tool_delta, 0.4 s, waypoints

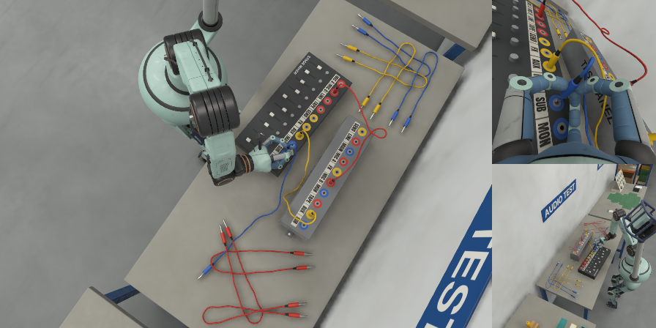R 149 1191 298, 91 25 34, 37 -11 -92, 8, tips 0 -17 132, 7 6 129, -7 6 131. Base. Camera 2143, 0 98 21, 100 0 0

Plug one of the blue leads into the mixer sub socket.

R494499500500500500492t500513492i498489494m499489497 B500500500
